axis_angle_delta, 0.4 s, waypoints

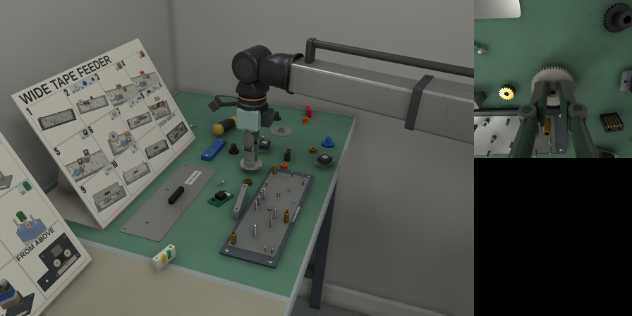R 868 -196 38, 0 0 -100, 0 -100 0, 14. Base. Camera 578 673 561, 30 -81 -50, -94 -35 0

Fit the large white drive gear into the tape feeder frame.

position: -2.3 6.1 3.8; rotation: -0.97 -0.03 -0.26 0.2; gripper: 0.4
base: 0.0 0.0 0.0
